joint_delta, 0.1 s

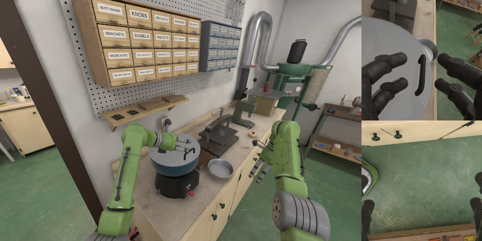R joints 24 39 52 25 131 143 152, 630 -413 193, 13 6 -99, 65 -76 4, 126, tips 18 -74 147, 18 74 147, -18 74 147, -18 -74 147. L joints -7 4 84 44 68 -103 107, 645 -18 340, 52 -65 -55, -65 -72 24, 36, tips 18 26 147, 18 -26 146, -18 -26 146, -18 26 146. Torso joints 763. Camera 127 -2 729, 89 -1 -45, -1 -100 0

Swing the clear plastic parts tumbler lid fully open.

L455554513451446390500499i500500500m500500500r500500500
